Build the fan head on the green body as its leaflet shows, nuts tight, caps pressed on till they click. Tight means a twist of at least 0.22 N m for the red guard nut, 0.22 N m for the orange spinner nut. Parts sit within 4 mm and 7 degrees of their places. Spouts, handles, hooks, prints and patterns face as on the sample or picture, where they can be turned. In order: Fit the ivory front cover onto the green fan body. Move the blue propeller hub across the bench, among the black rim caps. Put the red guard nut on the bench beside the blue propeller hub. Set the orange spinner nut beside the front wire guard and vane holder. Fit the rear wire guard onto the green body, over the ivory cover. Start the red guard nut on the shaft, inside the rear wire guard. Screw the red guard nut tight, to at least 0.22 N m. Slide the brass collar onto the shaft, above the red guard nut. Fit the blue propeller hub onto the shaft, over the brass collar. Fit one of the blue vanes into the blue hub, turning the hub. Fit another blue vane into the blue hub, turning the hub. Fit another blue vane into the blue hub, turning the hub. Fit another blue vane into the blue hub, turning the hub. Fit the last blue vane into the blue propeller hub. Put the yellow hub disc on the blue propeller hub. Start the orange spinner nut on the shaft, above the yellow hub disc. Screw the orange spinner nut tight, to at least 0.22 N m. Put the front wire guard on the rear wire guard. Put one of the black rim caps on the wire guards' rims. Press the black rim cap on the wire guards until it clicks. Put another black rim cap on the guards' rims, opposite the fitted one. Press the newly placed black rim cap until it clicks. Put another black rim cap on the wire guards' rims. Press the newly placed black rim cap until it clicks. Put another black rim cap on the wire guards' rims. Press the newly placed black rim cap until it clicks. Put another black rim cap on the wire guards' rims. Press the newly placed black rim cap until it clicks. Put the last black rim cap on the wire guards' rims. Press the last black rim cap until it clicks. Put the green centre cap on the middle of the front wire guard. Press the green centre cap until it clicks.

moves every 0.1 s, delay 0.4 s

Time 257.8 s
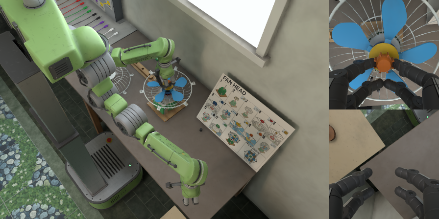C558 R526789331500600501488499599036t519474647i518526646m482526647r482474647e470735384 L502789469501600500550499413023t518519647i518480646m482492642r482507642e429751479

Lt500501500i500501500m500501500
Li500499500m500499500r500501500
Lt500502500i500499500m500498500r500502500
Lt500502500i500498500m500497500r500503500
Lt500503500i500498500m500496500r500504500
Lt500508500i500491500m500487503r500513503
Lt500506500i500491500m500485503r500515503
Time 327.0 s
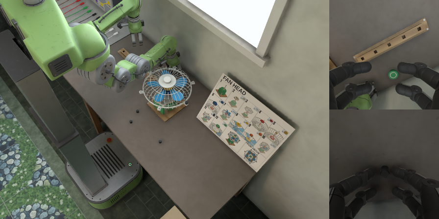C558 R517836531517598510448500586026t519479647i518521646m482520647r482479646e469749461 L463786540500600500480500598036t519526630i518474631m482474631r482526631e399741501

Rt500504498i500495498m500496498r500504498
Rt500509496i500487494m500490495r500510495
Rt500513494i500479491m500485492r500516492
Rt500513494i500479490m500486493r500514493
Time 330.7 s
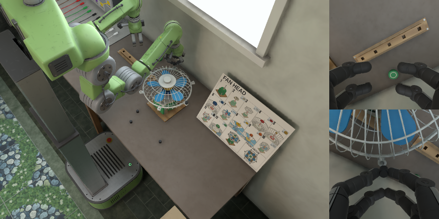C558 R516789508507598520405501530009t519487646i518512646m482506643r482495643e462745438 L463786540500600500480500598036t519526630i518474631m482474631r482526631e399741501

R499504499
R498505500
R498504500
R499504500
R500505499
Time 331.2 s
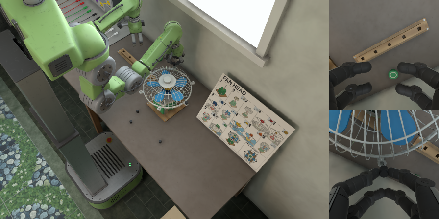C558 R516789508507598520405501530009t519487646i518512646m482506643r482495643e462745438 L463786540500600500480500598036t519526630i518474631m482474631r482526631e399741501

R500506499501500500500
R499505499
R499505499
R499507499
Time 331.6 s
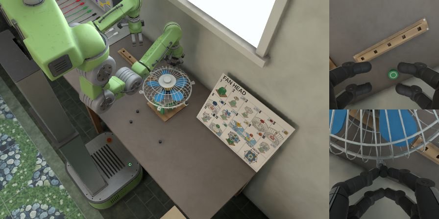C558 R516792508507598520405501530009t519487646i518512646m482506643r482495643e462746438 L463786540500600500480500598036t519526630i518474631m482474631r482526631e399741501

R499499499
hold
hold
hold
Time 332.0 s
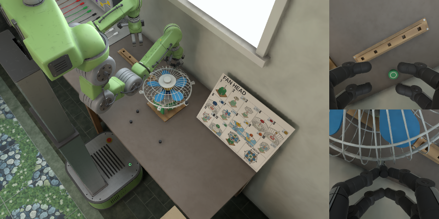C558 R516793508507598520405501530009t519488646i518513646m482506643r482495643e462747438 L463786540500600500480500598036t519526630i518474631m482474631r482526631e399741501

hold
hold
hold
R500502499
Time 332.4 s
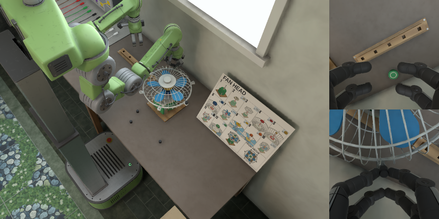C558 R516793508507598520405501530009t519488646i518513646m482506643r482495643e462747438 L463786540500600500480500598036t519526630i518474631m482474631r482526631e399741501

R500503499501500501500
R500505499
R500506499500500501500
R499506499
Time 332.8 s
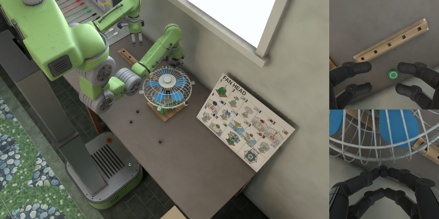C558 R516793508507598520405501530009t519487646i518513646m482506643r482495643e462747438 L463786540500600500480500598036t519526630i518474631m482474631r482526631e399741501

R499505499
hold
hold
R500500500
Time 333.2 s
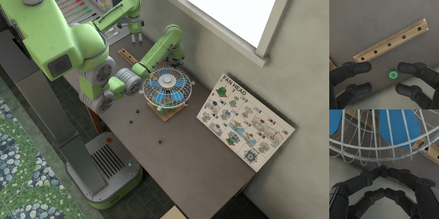C558 R516793508506598521405500530009t519488645i518513646m482506643r482495643e462747438 L463785540500600500480500598036t519526630i518474631m482474631r482526631e399741501

hold
hold
hold
R499499499
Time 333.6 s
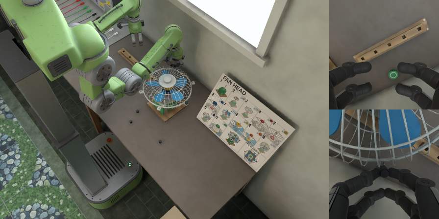C558 R516794508506598521405500530009t519488645i518513646m482506643r482495643e462747438 L463786540500600500480500598036t519526630i518474631m482474631r482526631e399741501

hold
hold
Rm500490495r500510495
Rm500491495r500509495
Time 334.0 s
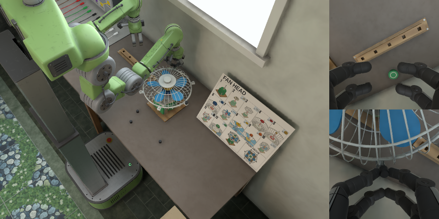C558 R516793508506598521405499530009t519488645i518513646m482506643r482495643e463747438 L463786540500600500480500598036t519526630i518474631m482474631r482526631e399741501

R499499499
hold
Ri500480491
Rm500492495r500508495
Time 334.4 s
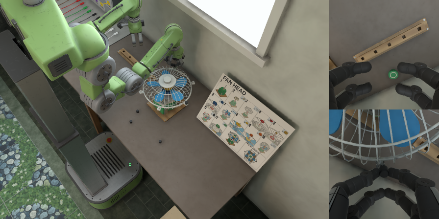C558 R516793508506598521405499530009t519488646i518513646m482506643r482495643e463747438 L463786540500600500480500598036t519526630i518474631m482474631r482526631e399741501

Rt500508497i500486495m500496497r500504497
Rt500502499i500497499m500501499r500499499
Rt500499500i500501500m500504501r500496501
Rt500499500i500501500m500504501r500496501
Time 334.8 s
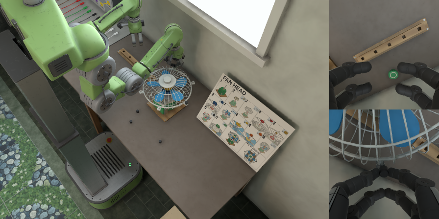C558 R516793508506598521405499530009t519488646i518513646m482506643r482495643e462747438 L463786540500600500480500598036t519526630i518474631m482474631r482526631e399741501

Rt500498500i500501500
Rt500498499i500502499m500503500r500497500
hold
Rt500499500i500502500m500502501r500496501
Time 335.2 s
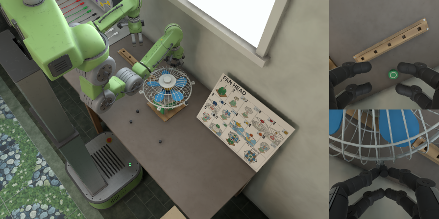C558 R516793508506598521405499530013t519486646i518514647m482509643r482492643e462747438 L463786540500600500480500598036t519526630i518474631m482474631r482526631e399741501

R499498499t500499501m500504502r500494502
R499495499t500498501i500502501m500505503r500494503
R499493498r500495502
R499494499m500503501
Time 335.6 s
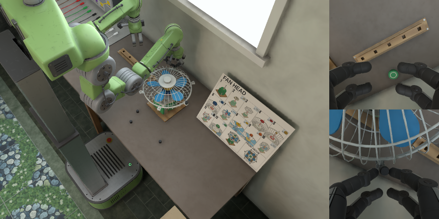C558 R516793508506598521405499530016t519484645i518516646m482512643r482489643e462747438 L463786540500600500480500598036t519526630i518474631m482474631r482526631e399741501

Rm500502501r500499501
R499499499r500499501
hold
hold
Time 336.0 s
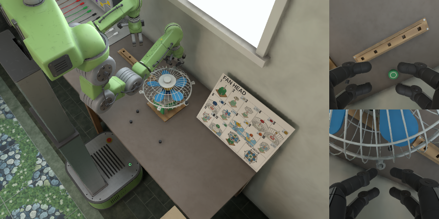C558 R516791508506598521405499530020t519482646i518518647m482517646r482483646e462746438 L463786540500600500480500598036t519526630i518474631m482474631r482526631e399741501

hold
hold
hold
hold
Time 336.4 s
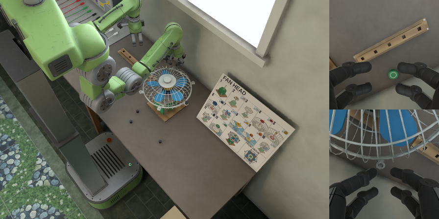C558 R516791508506598521405499530020t519482646i518518647m482519647r482482647e462746438 L463786540500600500480500598036t519526630i518474631m482474631r482526631e399741501

Lt500503504i500497504m500497503r500503504
Lt500513512i500485512m500485512r500515512
Lt500529516i500468516m500468516r500532516
Lt499536512i500460511m500460511r500540511
Lt499529504i500473504m500474504r500527504
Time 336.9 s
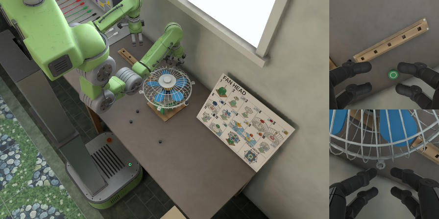C558 R516791508506598521405499530020t519482646i518518647m482519647r482482647e462746438 L463786540500600500480500598037t519526631i518474631m482474631r482526631e399741501

Lt500518499i500484499m500484499r500516499
Lm500494499
Lt500504499
Lt500499500i500501500m500501500r500499500
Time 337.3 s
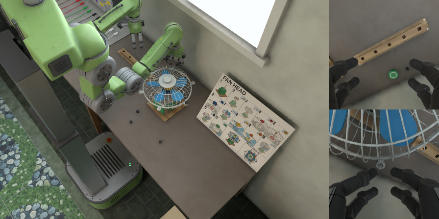C558 R516791508506598521405499530020t519482646i518518647m482519647r482482647e462746438 L463786540500600500480500598110t519561648i518436648m482435648r482565648e399741501

R499492499 L501502497499504499500t500489500i500508500m500507500r500492500
R499482499 L504505493497510498500t500487500i500512500m500512500r500488500
R504472493 L509510488494519497500t500490500i500511500m500511500r500489500
R512467485499500500500 L514514484492527495500t500494500i500511500m500511500r500489500
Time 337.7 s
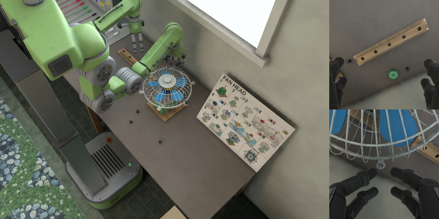C558 R516791508506598521405499530020t519482646i518518647m482519647r482482647e462746438 L463786540500600500480500598126t519574647i518426646m482426647r482574646e399741501

R522470471497500501500 L516518480491533492500t500495500i500511500m500511500r500489500
R530478459496500501500 L517519478490536490500t500495500i500511500m500511500r500489500
R534489450495500502500 L518521478490537488500t500495500i500511500m500511500r500489500
R535498447494500502500 L518520478491536487500t500493500i500511500m500511500r500489500
